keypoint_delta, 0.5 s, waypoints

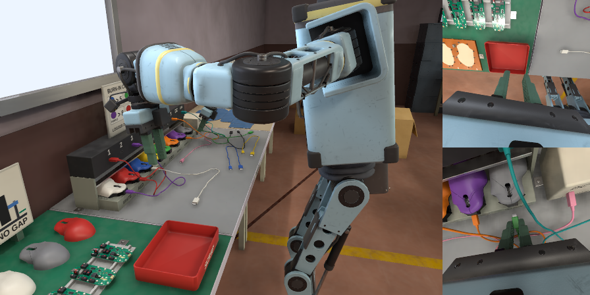R -110 462 1519, -41 91 10, 25 1 97, 12. L -156 279 695, 13 99 -6, 41 0 91, 28. Base. Camera 526, 0 35 94, 100 1 0

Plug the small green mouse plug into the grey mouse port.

R480512503504501514498500492 L500500500 B500500500
